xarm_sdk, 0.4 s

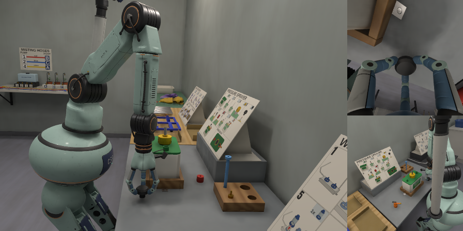R 241 -181 792, 1 0 -100, 12 -99 0, 40, tips 0 -26 146, 24 14 146, -26 16 146. Base. Camera 364 -1064 1278, -3 97 -22, 100 4 5
arm.set_servo_cartesian([241.0, -181.3, 791.6, 180.0, -0.8, 7.0])
arm.set_gripper_position(241)
arm.move_thumb(0.0, -26.1, 145.8)
arm.move_index(23.8, 13.9, 146.1)
arm.move_middle(-26.4, 15.7, 146.3)
base.move(0.0, 0.0, 0.0)

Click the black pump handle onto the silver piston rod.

arm.set_servo_cartesian([241.9, -176.8, 843.2, 180.0, -0.3, 8.0])
arm.set_gripper_position(151)
arm.move_thumb(0.0, 2.9, 130.8)
arm.move_index(-11.6, -7.0, 121.7)
arm.move_middle(10.8, -6.4, 121.8)
